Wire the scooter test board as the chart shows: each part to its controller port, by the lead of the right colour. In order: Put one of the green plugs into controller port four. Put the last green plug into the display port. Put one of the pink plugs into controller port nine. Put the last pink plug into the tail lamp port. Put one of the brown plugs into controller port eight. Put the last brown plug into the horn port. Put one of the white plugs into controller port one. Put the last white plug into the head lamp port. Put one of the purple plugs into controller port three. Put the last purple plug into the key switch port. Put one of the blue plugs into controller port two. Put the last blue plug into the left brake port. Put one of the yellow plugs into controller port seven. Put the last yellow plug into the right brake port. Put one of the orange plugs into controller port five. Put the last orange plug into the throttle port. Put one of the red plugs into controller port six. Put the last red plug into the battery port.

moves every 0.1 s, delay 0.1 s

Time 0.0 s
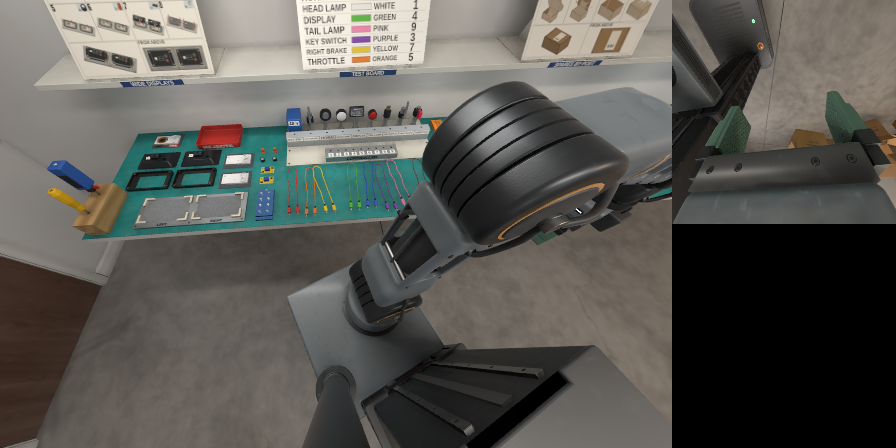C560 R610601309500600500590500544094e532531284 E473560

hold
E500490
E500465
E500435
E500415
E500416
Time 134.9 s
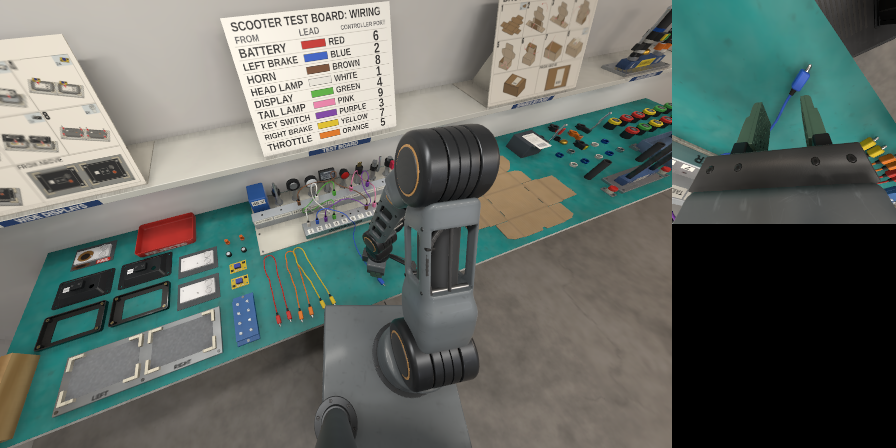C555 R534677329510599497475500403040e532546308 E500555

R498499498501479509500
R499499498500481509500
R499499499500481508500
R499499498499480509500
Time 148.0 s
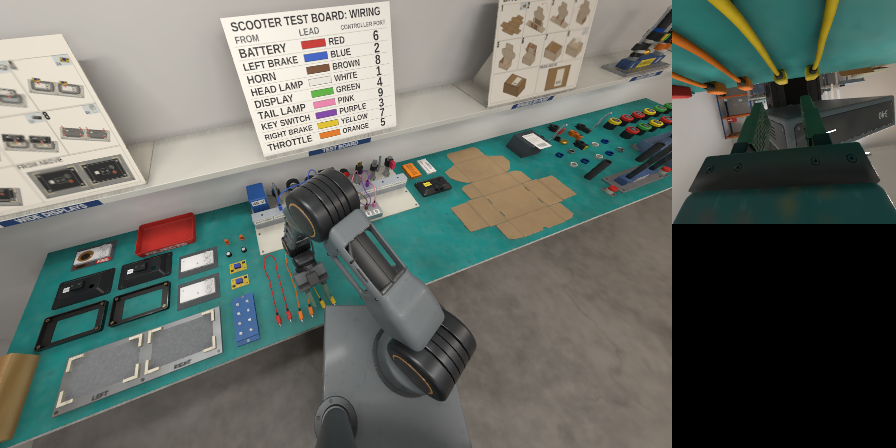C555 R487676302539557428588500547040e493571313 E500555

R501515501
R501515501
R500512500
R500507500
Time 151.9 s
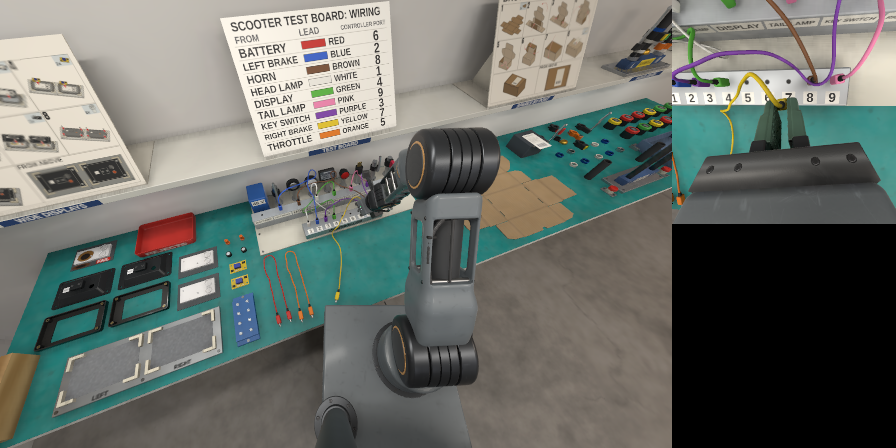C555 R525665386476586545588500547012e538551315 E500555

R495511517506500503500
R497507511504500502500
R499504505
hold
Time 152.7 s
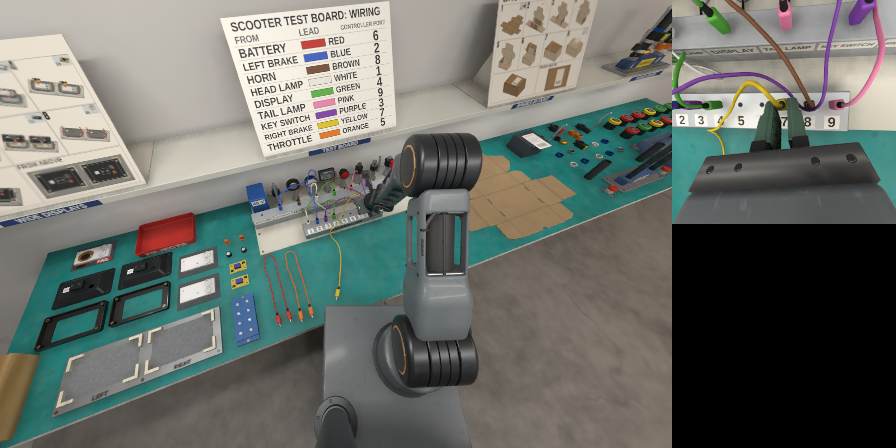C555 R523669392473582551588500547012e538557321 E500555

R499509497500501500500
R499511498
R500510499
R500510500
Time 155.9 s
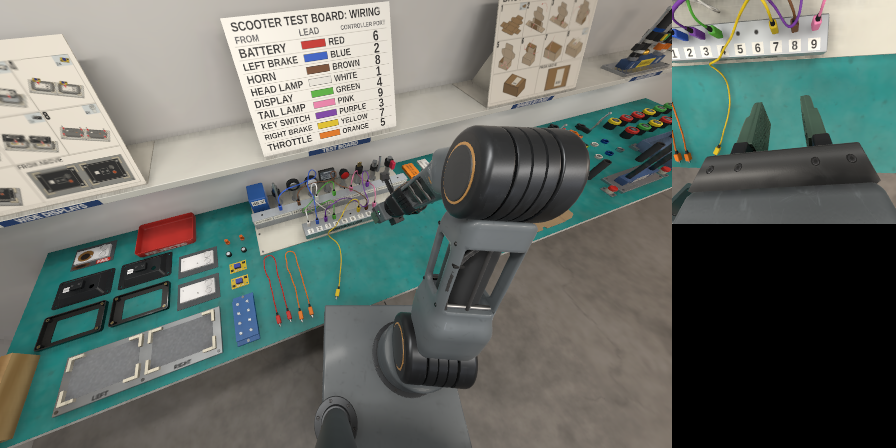C555 R538652366482592536589500545040e542539296 E500555

R517521472481506491500
R510522469478508491500
R501519466477509491500
R486510463476511490500
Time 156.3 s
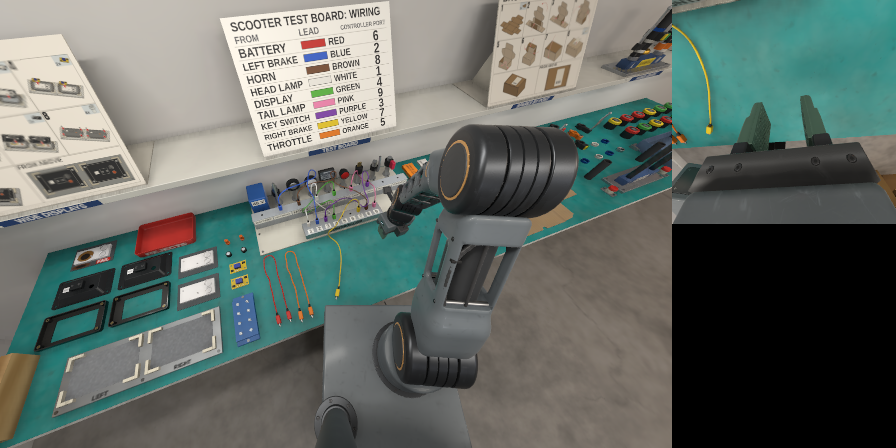C555 R542659354495599511593501537040e542540299 E500555

R471504461475513491500
R458501461475514493500
R452502462475514495500
R451505464475514496500
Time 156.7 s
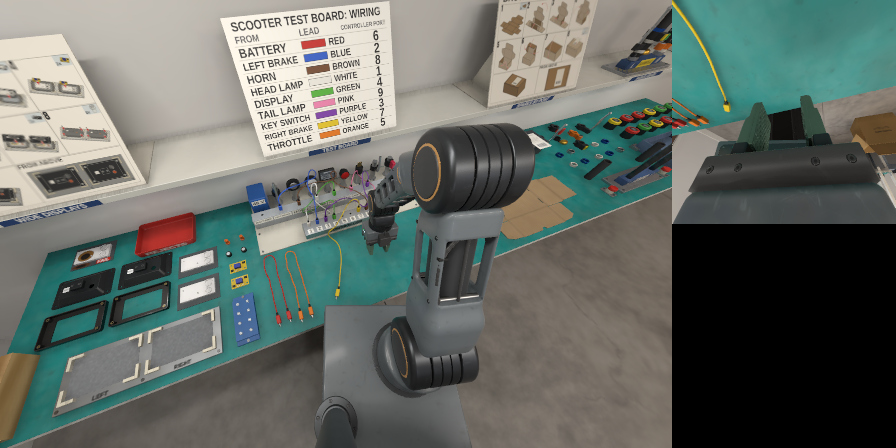C555 R530661338505597476598500519040e535542302 E500555

R454508465475513497500
R458511467474513499500
R462513468474513501500
R466515470475513502500
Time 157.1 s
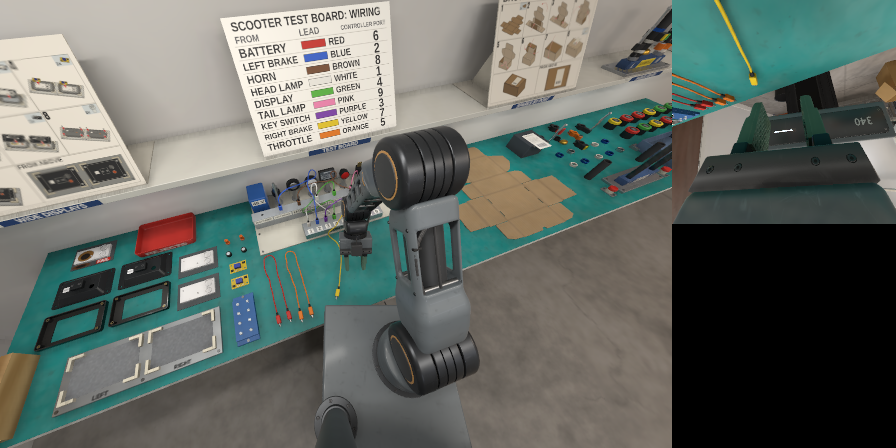C555 R512664324501582443600499500040e525549310 E500555

R470516472476513503500
R476518478480510503500
R483519485486508503500
R490517492492505502500
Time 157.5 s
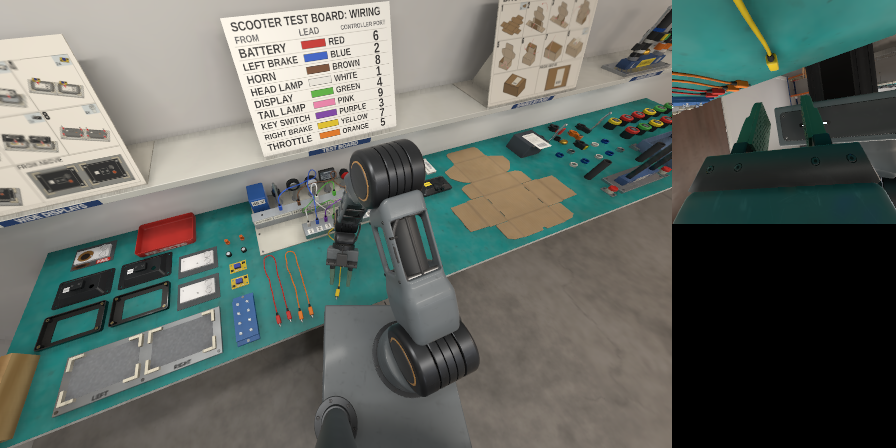C555 R501671313489561422599499485040e518561321 E500555

R495512496
R498506499
hold
hold
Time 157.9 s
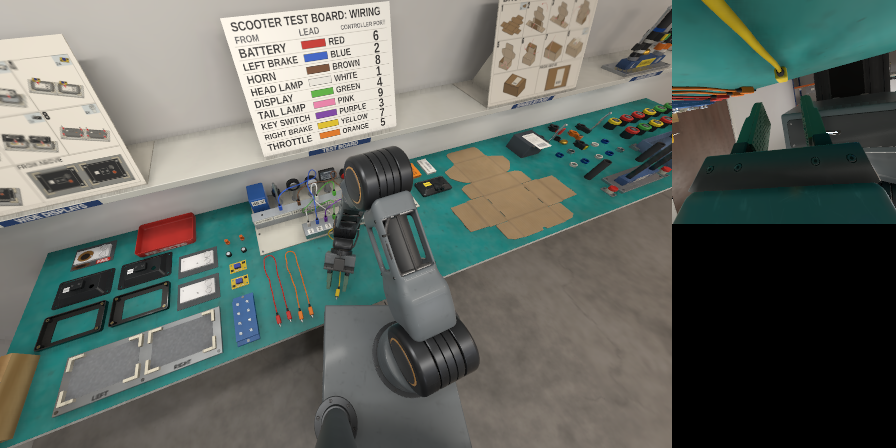C555 R499676312486558419598499482040e516567325 E500555

hold
R502506501500501501485
R504513502499502501500
R504516502499502501500
R502516501500501500500
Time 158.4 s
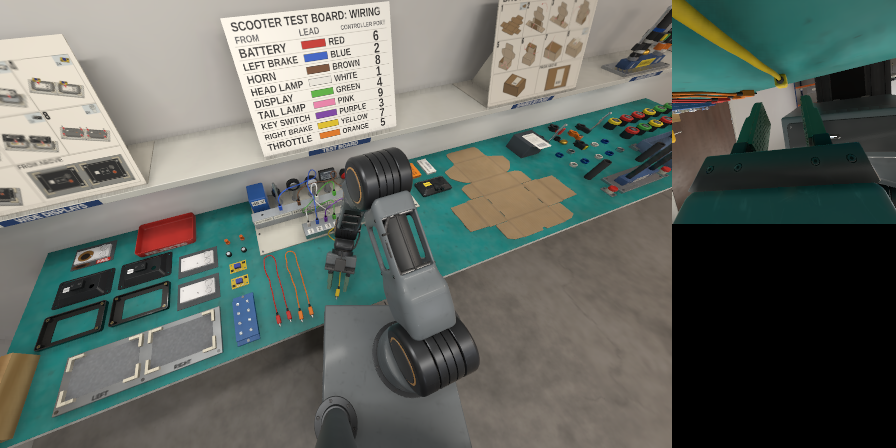C555 R500678312484557419598500481040e517570327 E500555

R500513500
R500510500
R500505500
hold
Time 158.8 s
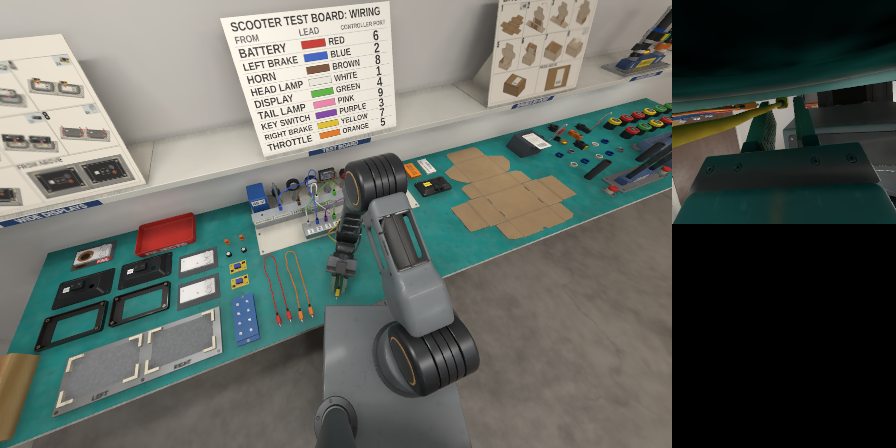C555 R500683313483557419598500480025e517574329 E500555

R500502500501500500475
hold
hold
hold
hold
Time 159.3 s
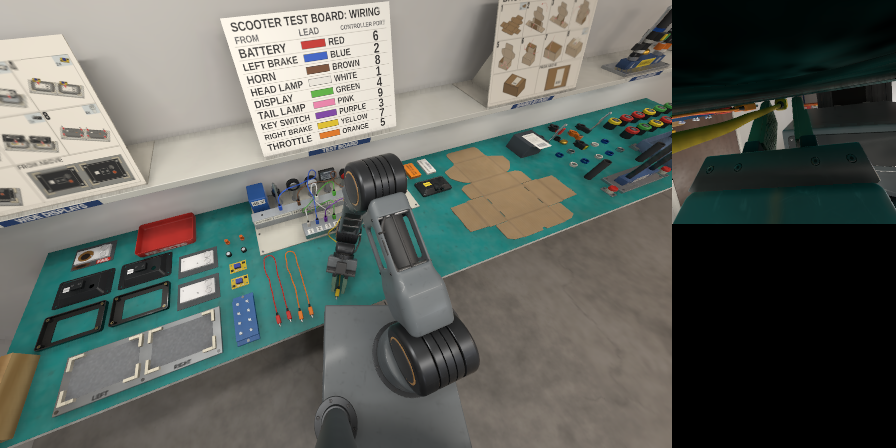C555 R500684313484557419598500480018e516574329 E500555

hold
hold
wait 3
R498498500501500501500
R498493501503499500500
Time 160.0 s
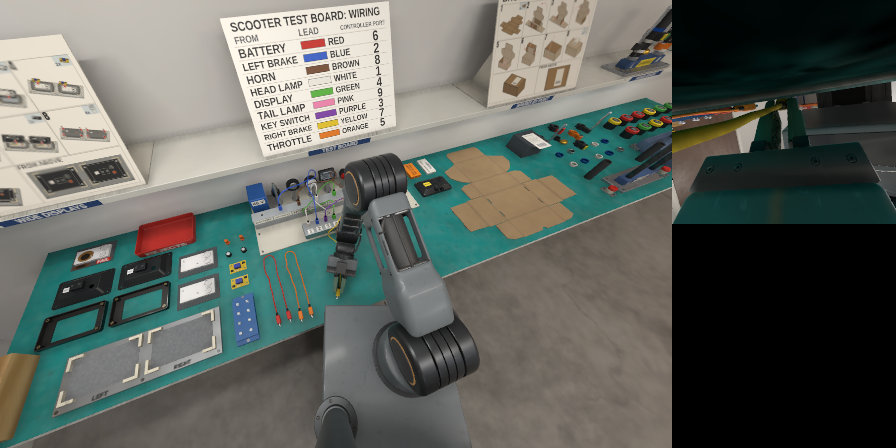C555 R500683313484557420598500480012e517574329 E500555

R500482502507498499500
R504474505510497498500
R508466515514495498500
R514462525516493497500
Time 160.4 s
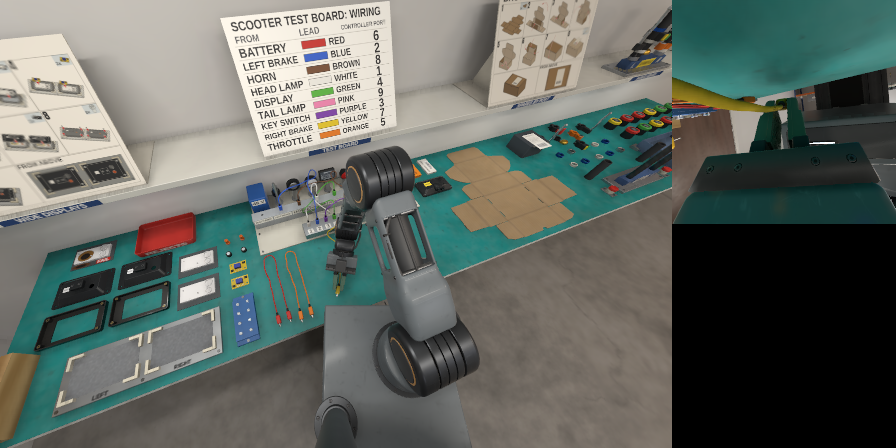C555 R501677314486565425598500482012e518565324 E500555

R520459537519493497500
R525458545521492498500
R527458551523492499500
R528459554524492499500
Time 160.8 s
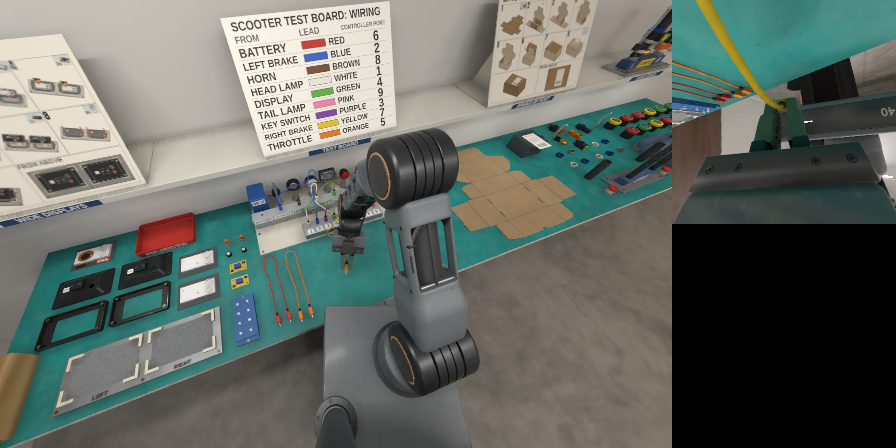C555 R508661328495582444600501492012e525549311 E500555

R529465557523492499500
R530473560523492499500
R532484563523492500500
R533493565524491502500
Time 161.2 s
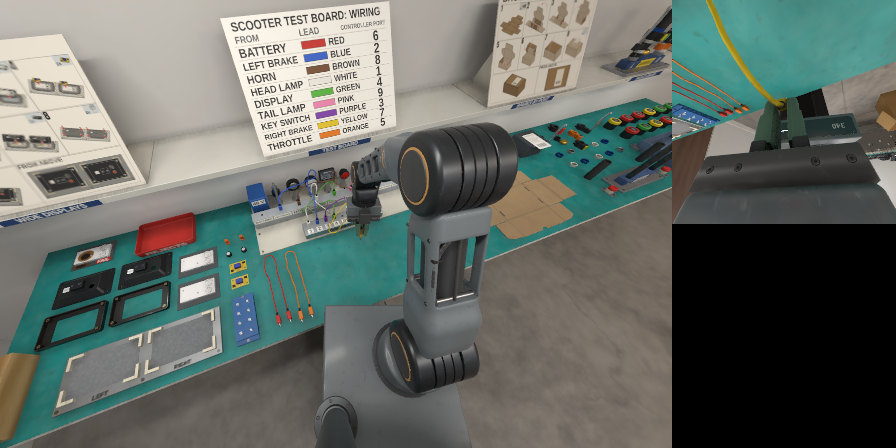C555 R520646351500596473600501504012e532542302 E500555

R534501567524491503500
R534504569524492503500
R534506569524492503500
R533506569524492504500
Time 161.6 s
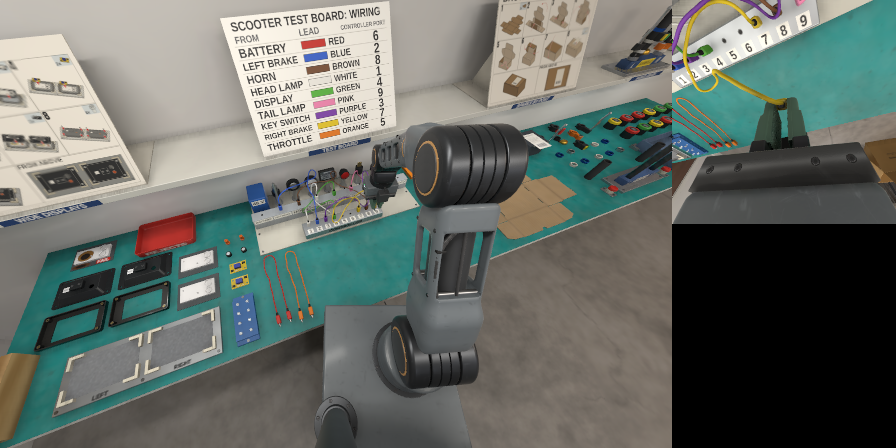C555 R534645378498600506599501516012e538545307 E500555

R533506568524492505500
R532506567523492506500
R527510559520493505500
R520514550516495504500
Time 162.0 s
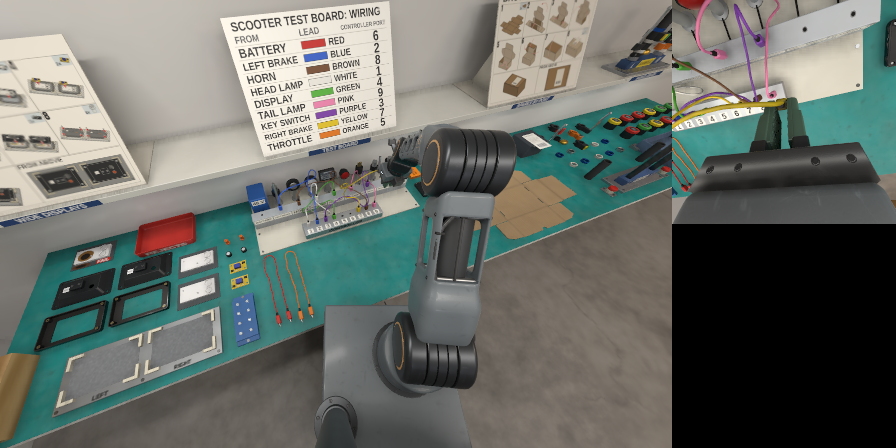C555 R547647406489592537596500528012e545553317 E500555

R510521539512496503500
R503525529508497503500
R498527520
R496525515502500501500
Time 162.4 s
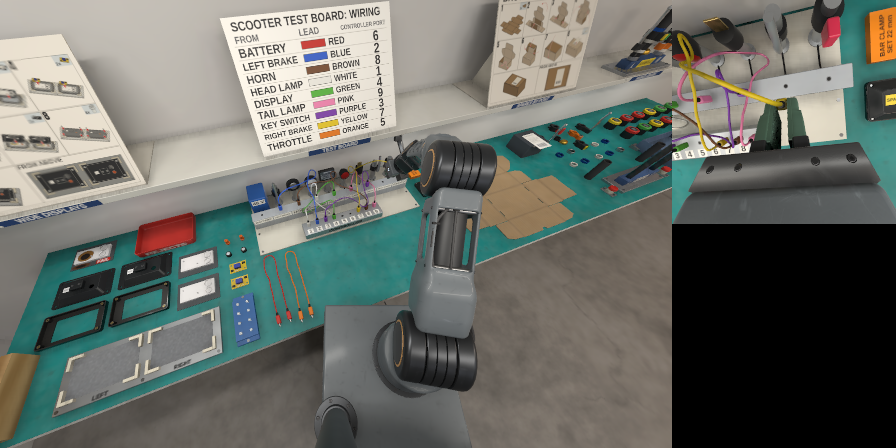C555 R552654422482584552594500534012e550566327 E500555

R495519510502500501500
R497512506
R499505503
hold
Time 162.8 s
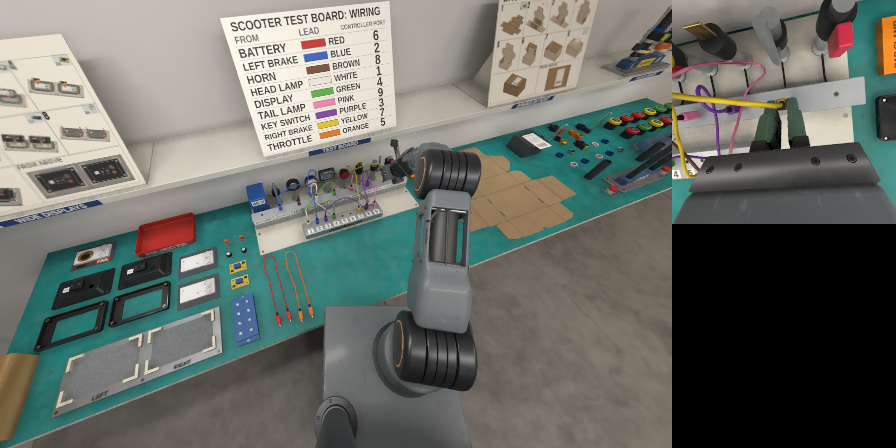C555 R551662427481582554594500534012e550573332 E500555

hold
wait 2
R500504499
R500508499
R499510499
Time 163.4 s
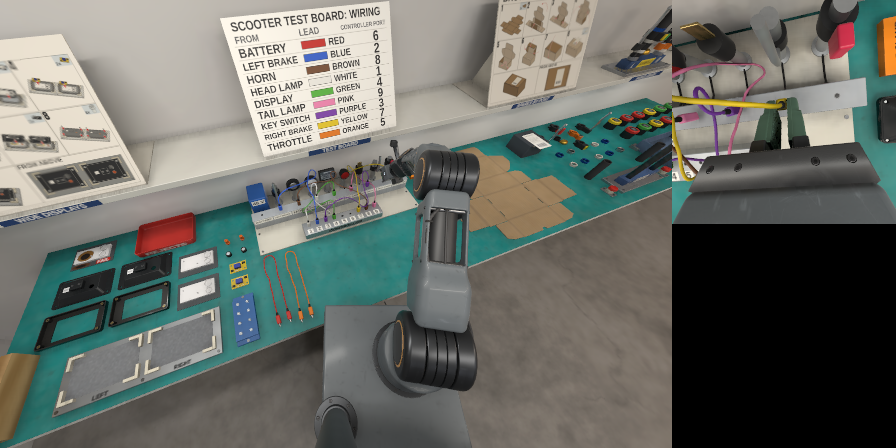C555 R551663427481582554594500534012e550573332 E500555

R499510500
R500511500
R500513500
R500515500
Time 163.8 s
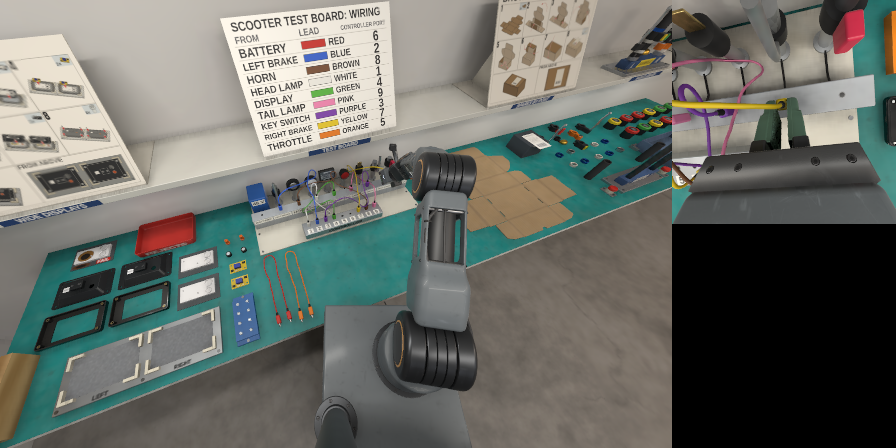C555 R551667428481582554594500534012e550575333 E500555

R500517500
R500515500
hold
R500507500
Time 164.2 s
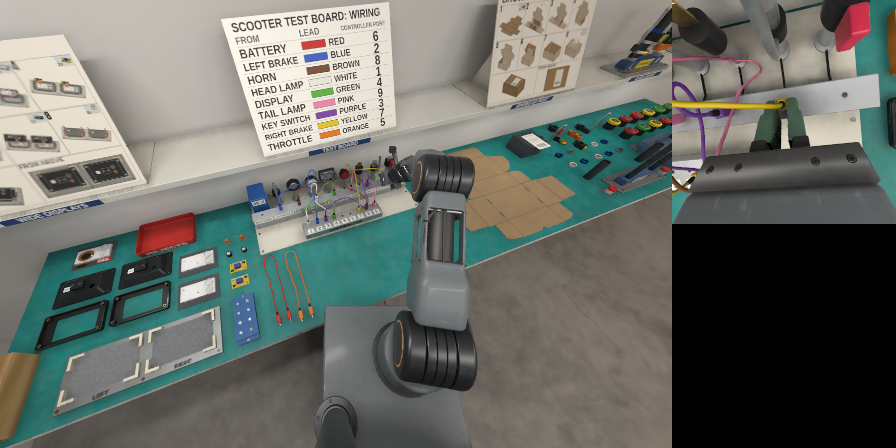C555 R551669428480581555594500534012e551577335 E500555

R500502500
R500500500
hold
hold
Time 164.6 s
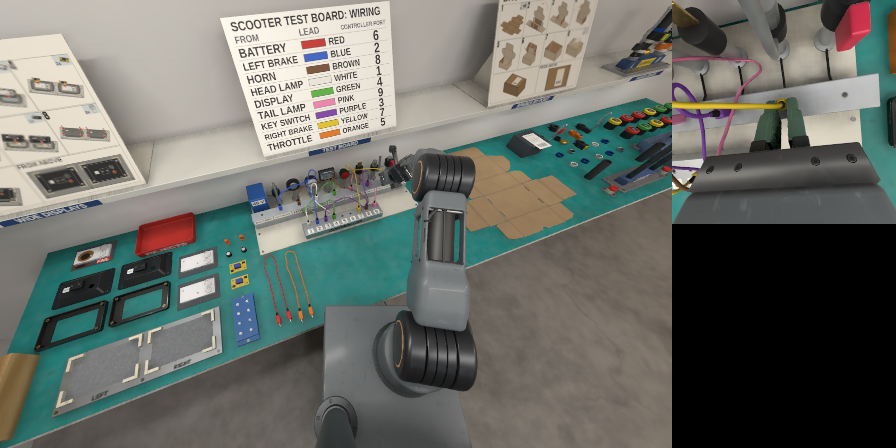C555 R551668427481582554594500534012e550576334 E500555

R500501500500500500510
hold
hold
hold
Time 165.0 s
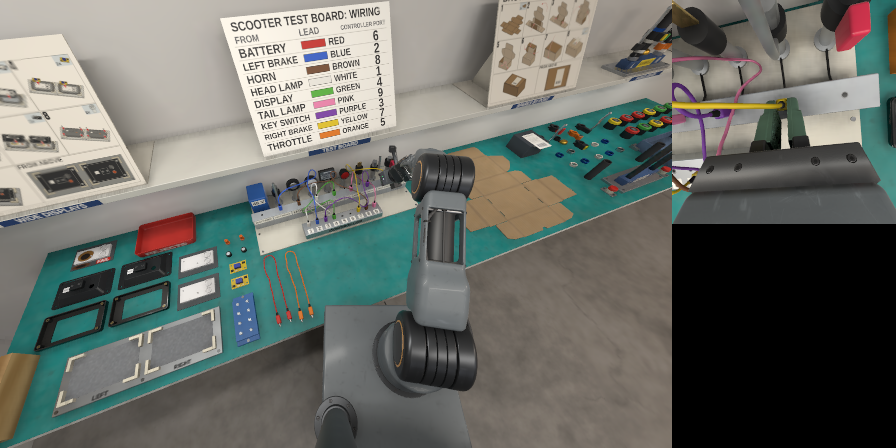C555 R551668427481582554594500534012e550576334 E500555

R500499500
hold
hold
R501497498
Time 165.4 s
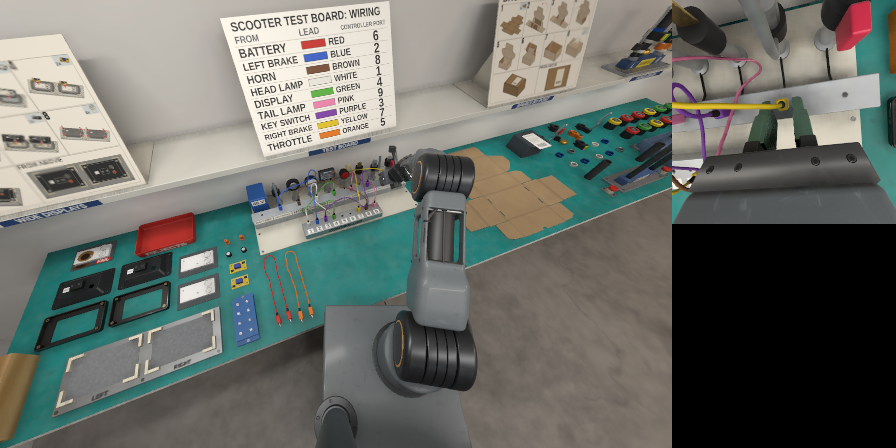C555 R551669427481582554594500534022e550576334 E500555

R501492496499500499503
R502485492498500499500
R502480486496500499500
R499475477493500498500
